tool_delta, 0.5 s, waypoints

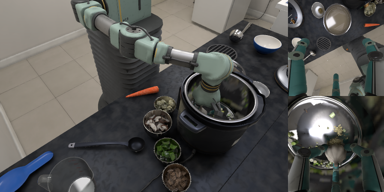R 210 604 437, 0 100 0, -95 0 32, 49, tips 0 -31 146, 28 16 146, -30 17 146. L 339 238 783, 0 100 0, -75 0 -66, 142, tips 0 82 147, 71 -41 147, -71 -41 147. Camera 708, -1 75 66, 100 2 0

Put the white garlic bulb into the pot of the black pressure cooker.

R500500494500500500512t500492500i506504500m494504500 L500500500500500500500
